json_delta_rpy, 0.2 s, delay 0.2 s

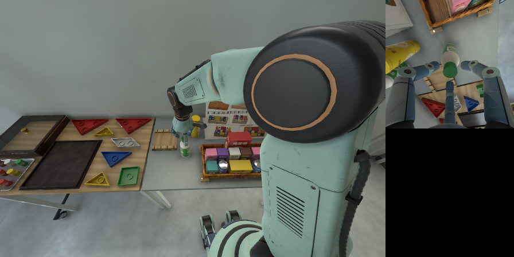R 414 192 969, 1 1 -100, -58 81 1, 49, tips 0 -32 146, 28 17 147, -28 16 147. Base. Camera 49 200 1490, 62 -9 -78, -14 -99 0

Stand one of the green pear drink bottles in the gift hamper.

{"arm": {"grip": 0.23, "thumb": {"thumb_x": 0.0, "thumb_y": 1.6, "thumb_z": 0.1}, "index": {"index_x": -1.4, "index_y": -1.4, "index_z": 0.0}, "middle": {"middle_x": 1.4, "middle_y": -1.4, "middle_z": 0.0}}}
